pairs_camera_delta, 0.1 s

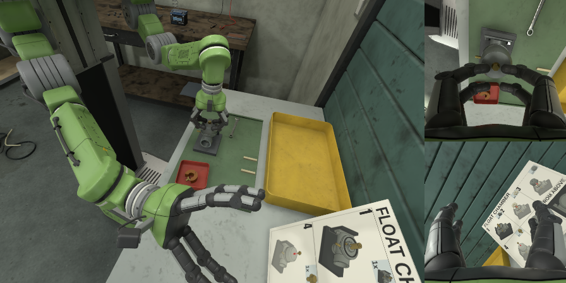R 36 145 278, 90 28 -34, -23 96 18, 126, tips 18 -74 147, 18 74 147, -18 74 147, -18 -74 147. L -11 -51 701, -7 68 73, 99 12 -2, 16, tips 18 16 131, 18 -16 131, -18 -16 130, -18 16 130. Base. Camera 591, 7 -69 -72

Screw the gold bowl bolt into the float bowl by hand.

R: position x=+0 y=+0 z=+0 thumb thumb_x=+0 thumb_y=+0 thumb_z=+0 index index_x=+0 index_y=+0 index_z=+0 middle middle_x=+0 middle_y=+0 middle_z=+0 ring ring_x=+0 ring_y=+0 ring_z=+0 | L: position x=+9 y=-1 z=+1 rotation rx=+1.8 ry=-20.5 rz=-21.8 grip=-1 thumb thumb_x=+0 thumb_y=+0 thumb_z=+0 index index_x=+0 index_y=+0 index_z=+0 middle middle_x=+0 middle_y=+0 middle_z=+0 ring ring_x=+0 ring_y=+0 ring_z=+0 | base forward=+0 left=+0 turn_left=+0.0
